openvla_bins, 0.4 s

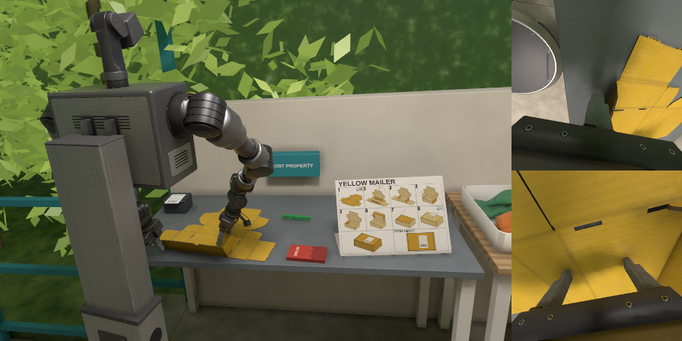R -140 292 1727, -30 85 44, -35 33 -88, 90. L -400 325 1647, 30 78 55, 28 -63 73, 0. Base. Camera 1624, -8 -94 -33

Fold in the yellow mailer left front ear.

128 128 128 128 128 128 209 147 103 156 109 129 136 0 128 128 128
